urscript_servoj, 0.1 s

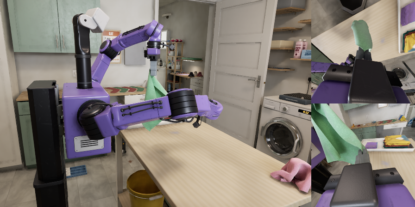R joints 111 33 57 82 47 -79 -84, 515 2 1087, -30 95 -7, 95 30 0, 2. L joints 150 21 73 85 10 -129 -105, 388 52 1242, 0 0 -100, 53 85 0, 5. Torso joints 698. Base. Camera -8 -959 1357, 37 90 -24, 93 -37 2
servoj([1.9452, 0.5791, 0.9917, 1.4327, 0.8165, -1.3831, -1.4734]) # right
rq_move(250) # right
servoj([2.6223, 0.3708, 1.2676, 1.4817, 0.1809, -2.2449, -1.8312]) # left
rq_move(242) # left
set_torso([0.698])
set_base([0.000, 0.000, 0.0000])

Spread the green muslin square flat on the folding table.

servoj([2.1209, 0.6254, 0.8995, 1.4606, 0.6923, -1.3997, -1.3286]) # right
rq_move(254) # right
servoj([2.5808, 0.4327, 1.3058, 1.5574, 0.1106, -2.1793, -1.8971]) # left
rq_move(255) # left
set_base([0.000, 0.000, 0.0004])
